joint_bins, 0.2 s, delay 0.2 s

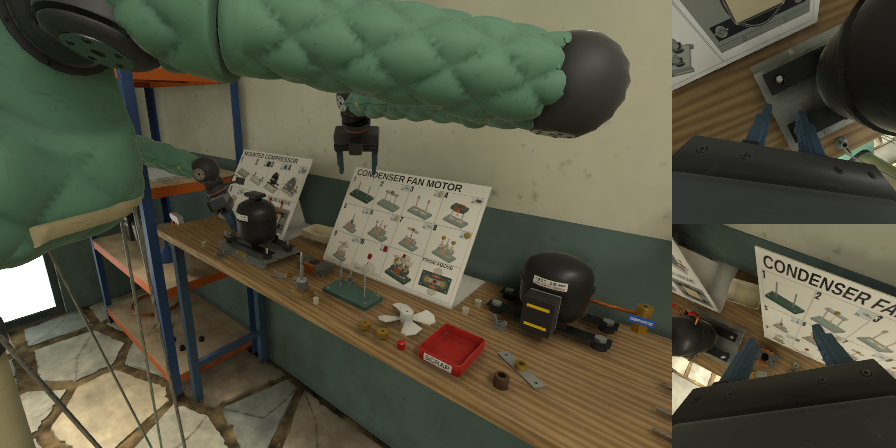R joints 65 67 -74 128 -121 68 42, 682 -275 284, 45 18 -88, 36 -93 0, 76. L joints 64 53 -96 116 -125 52 19, 652 165 55, 23 -29 -93, -79 -62 0, 34. Torso joints 822. Base. Camera -228 -720 459, 83 47 -31, 49 -87 0

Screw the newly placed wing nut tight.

128 128 128 128 128 128 128 176 124 130 129 134 119 130 136 78 128 128 128 128
